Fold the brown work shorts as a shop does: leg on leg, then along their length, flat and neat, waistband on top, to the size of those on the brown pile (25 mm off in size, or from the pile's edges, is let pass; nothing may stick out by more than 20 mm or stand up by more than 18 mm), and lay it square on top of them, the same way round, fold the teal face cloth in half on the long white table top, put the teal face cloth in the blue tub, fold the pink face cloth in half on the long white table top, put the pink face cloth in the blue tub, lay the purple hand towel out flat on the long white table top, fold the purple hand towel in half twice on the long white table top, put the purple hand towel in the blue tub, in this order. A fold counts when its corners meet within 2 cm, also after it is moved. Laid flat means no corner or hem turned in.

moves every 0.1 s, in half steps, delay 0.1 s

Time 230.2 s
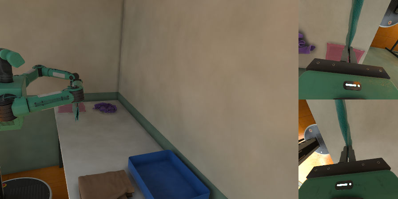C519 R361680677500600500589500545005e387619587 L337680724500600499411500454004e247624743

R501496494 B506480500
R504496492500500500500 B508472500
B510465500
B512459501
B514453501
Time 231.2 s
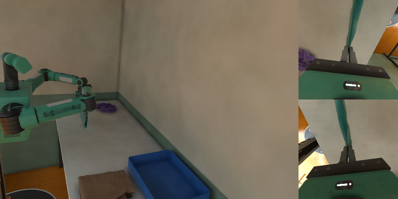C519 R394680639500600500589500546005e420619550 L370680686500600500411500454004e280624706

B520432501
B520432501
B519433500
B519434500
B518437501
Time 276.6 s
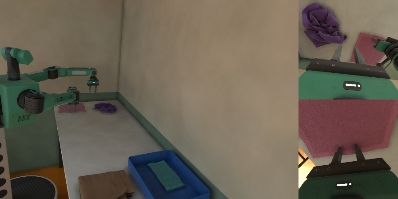C519 R327719744500600500592500538041e357646657 L369673768500600500411500454040e285621727

hold
hold
R501500498
R501502498
R499502496
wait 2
R499502496
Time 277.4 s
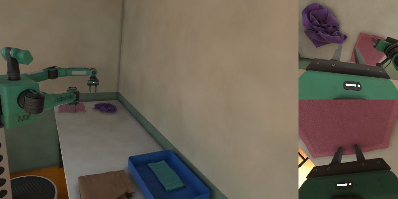C519 R327719744500600500592500538040e357647657 L369673768500600500411500454040e285622727

hold
R499502496500500500490
hold
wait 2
R501504498500500500490
R501502498500500500490
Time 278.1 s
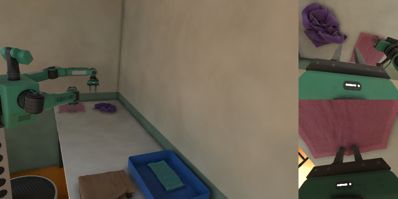C519 R327719744500600500592500538022e356647657 L369673768500600500411500454040e285622727

R501502496
hold
R501502496500500500490
R501502496500500500490
hold
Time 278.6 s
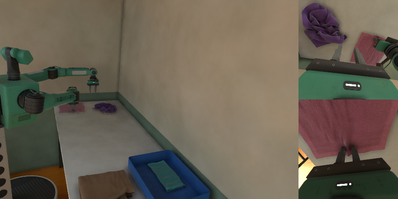C519 R327719744500600500592500538012e357647657 L369673768500600500411500454040e285622727

hold
R501504498500500500494
R501502498500500500494
R501502496
hold
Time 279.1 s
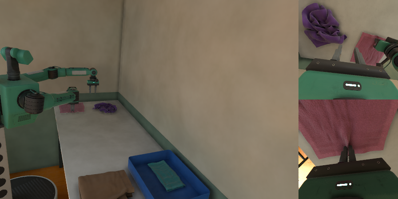C519 R327719744500600500592500538006e356647657 L369672768500600500411500454040e285622727

hold
R501502498500500500490
hold
hold
hold
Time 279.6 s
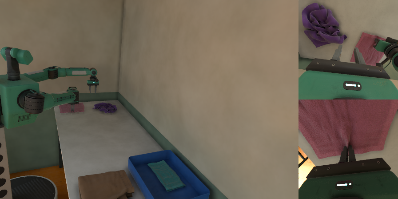C519 R327719744500600500592500539005e356647657 L369672768500600500411500454040e285622727

hold
R504496491 L495498495
R508490484502502500500 L492500494
R514490472 L488500493
R517494461 L485502489e492496508
R521496452 L485504489
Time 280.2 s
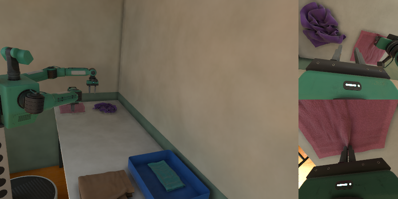C519 R330718739500600501593499538005e366645654 L367673767500600500411500454040e282621729

R522496445499498502500 L486508491500502500500
R523498443 L486512491
R525500441 L486514491
R525498441500500500500 L485514489
R525498443500498500500 L485516487
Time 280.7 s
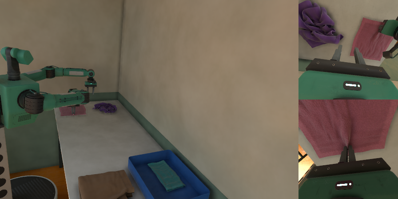C519 R337718724500600501592500539005e383643645 L363677765500600500411500455040e276622732

R524498447 L481516488500502500500
R521498452 L478518487
R522498454 L472518484
R520498454 L466518479
R520498454 L458518477
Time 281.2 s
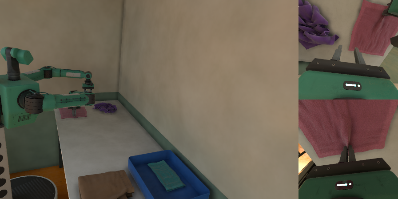C519 R343718711500600501592500539005e395642637 L356682762500600500410500456040e267624736

R520498454500498500500 L453520474500502500500
R519500458 L450522471e450504514
R517500461 L447524469
R515498468498498500500 L450524471
R510498475 L452526472
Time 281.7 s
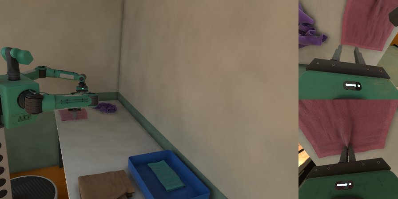C519 R347718701500600501591500541005e403641629 L343689755500600500410500456040e252626740

R508498482 L457530473500502502500
R505498486 L460532477
R502500491 L464536478498502500500
R502500493 L466538479
L471540482500502500500e480516503
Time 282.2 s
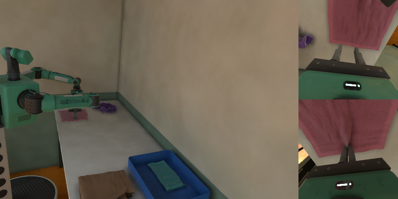C519 R349718698500600500591500541005e405641627 L332699749500600500409500458040e241630742

R501498496 L475536483e486510501
R501500496 L482528486
L487520489
L495510495
hold
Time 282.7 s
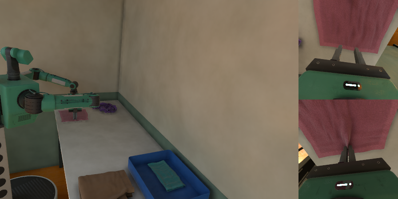C519 R349718698500600500591500541005e405641627 L328706746500600500409500458040e238633742

L500498498
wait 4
L500498500
hold
hold
hold
L499504496
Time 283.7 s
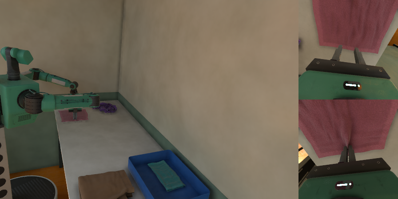C519 R349718698500600500591500541005e405641627 L328707747500600500409500458040e238633742

L499514496
L495524495
L495532495
L495536495500498500500
L495534495
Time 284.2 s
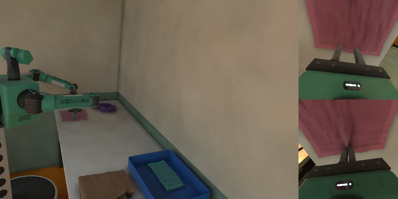C519 R349718698500600500591500541005e405641627 L327714746500600500409500458040e238636742

L495526495
L495518495
L497508497
hold
hold
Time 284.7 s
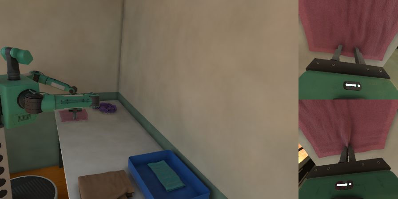C519 R349718698500600500591500541005e405641627 L326719746500600500409500458040e237639742

L500500498
L500502498
hold
L500502498
hold
hold
L500504498
hold
L500502498500500500490
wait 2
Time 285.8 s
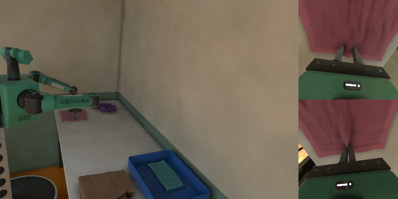C519 R349718698500600500591500541005e405641627 L326719746500600500409500458030e237639741

hold
L500504498500500500490
L500504498500500500490
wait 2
L500502498500500500490
L500504498500500500490
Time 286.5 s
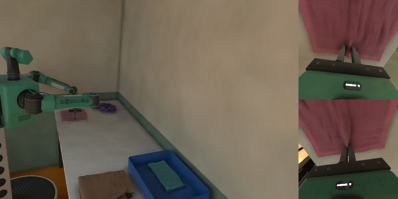C519 R349718698500600500591500541005e405641627 L326719746500600500409500458013e237639741

hold
L497502497
L497502497500500502494
L500504498500500502494
hold
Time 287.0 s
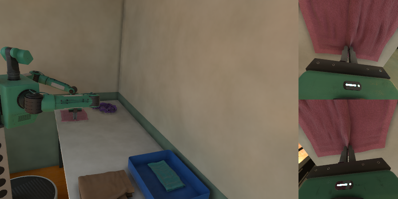C519 R349718698500600500591500541005e405641627 L326719746500600500409500458005e237639741

hold
hold
L500502498500500500490
hold
hold
L500504498
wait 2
R500490498 L500494498
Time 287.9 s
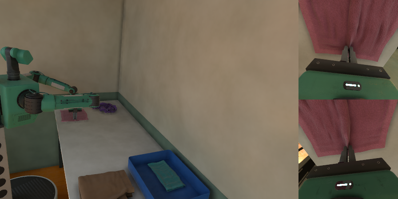C519 R349718698500600500591500541005e405641627 L326719746500600500409500458004e237639741

R500482498 L500484498
R500470498500498500500 L500470498
R500460498 L500458498500498500500
R500454498500498500500 L499450496
R501452496500498500500 L499450496
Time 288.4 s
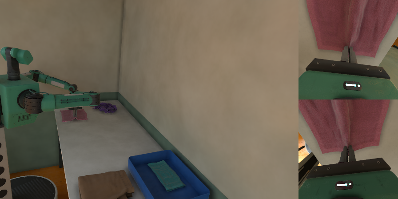C519 R349710698500600500591500542005e406637627 L326711746500600500410500457004e236636742

R501450498500498500500 L500448498
R501450498500496500500 L500448498500496500500
R505450497500492500500 L501448494500494500500
R511446495500490500500e504488499 L500446490500492500500e504472499
R517448494500490500500e509472487 L501446485500490502500
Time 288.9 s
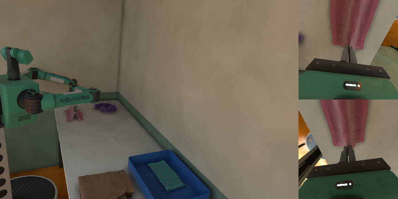C519 R350696698500600500588500547005e407630625 L326697745500600500412500453004e234630742

R521452493500490500500 L501448485500490502500
R519456495500490500500 L500456484500490500500
R518466496500488500500 L498466484500486500500
R520470497500484500500 L500470484500484500500
R522474499500482500500 L500472482500482500500
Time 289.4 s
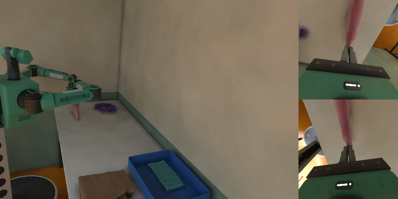C519 R355686697500600500583500556005e409624622 L326686742500600500418500443004e234625742

R522474499500482500500 L499476480500482500500
R522476499500482500500 L497478480500482500500
R525480500500482500500 L497480478500482502500
R525484500500482500500 L499482478500482502500
R525488500500482500500 L499484478500482500500
